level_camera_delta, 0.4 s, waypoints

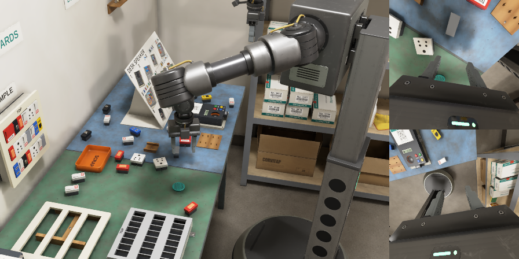R 257 720 1772, 0 100 0, 22 0 98, 52. L -25 963 1281, 0 100 0, 99 0 14, 62. Base. Camera 1045, 1 56 83, 100 -2 0

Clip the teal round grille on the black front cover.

R500500500500500500500 L486520380499484500500 B500500500
